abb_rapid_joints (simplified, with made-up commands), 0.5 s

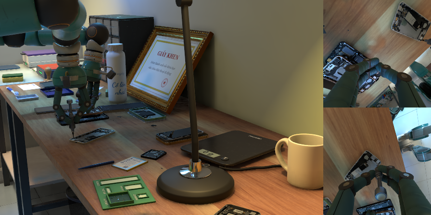R joints 117 53 -91 107 94 -75 -84, 474 -78 65, 0 0 -100, -95 31 0, 4, tips 0 -11 144, 12 10 146, -12 11 146. L joints 100 38 -64 66 -84 96 -88, 552 70 52, -28 -13 -95, -70 -65 29, 0, tips 0 5 145, 12 -3 147, -12 -5 146. Torso joints 382. Base. Camera 172 -1255 391, 43 87 -25, 90 -45 -2
T_ROB_R: MoveAbsJ [117.0,52.7,-90.7,106.5,94.2,-74.9,-83.5], v10, fine, tool0;
T_ROB_R: g_MoveTo 3.9;
T_ROB_R: Set_thumb [0.0,-10.6,144.3];
T_ROB_R: Set_index [11.5,9.7,145.8];
T_ROB_R: Set_middle [-11.5,11.0,145.8];
T_ROB_L: MoveAbsJ [100.4,38.3,-64.2,66.2,-83.7,96.0,-88.5], v10, fine, tool0;
T_ROB_L: g_MoveTo 0.0;
T_ROB_L: Set_thumb [0.0,5.0,144.7];
T_ROB_L: Set_index [11.5,-3.4,146.5];
T_ROB_L: Set_middle [-11.5,-4.9,146.1];
Set_torso [382.4];
Set_base [0.0,0.0,0.0];

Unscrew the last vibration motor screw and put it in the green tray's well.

T_ROB_R: MoveAbsJ [115.4,52.4,-88.9,106.4,93.1,-75.9,-141.9], v20, fine, tool0;
T_ROB_R: g_MoveTo 0.0;
T_ROB_R: Set_thumb [0.0,9.2,133.5];
T_ROB_R: Set_index [11.5,-5.0,139.2];
T_ROB_R: Set_middle [-11.5,-7.1,137.7];
T_ROB_L: MoveAbsJ [100.3,38.1,-64.2,66.0,-83.8,95.9,-88.6], v10, fine, tool0;
T_ROB_L: Set_thumb [0.0,2.8,144.2];
T_ROB_L: Set_index [11.5,-1.3,145.9];
T_ROB_L: Set_middle [-11.5,-3.8,145.5];
Set_base [0.2,0.0,0.0];
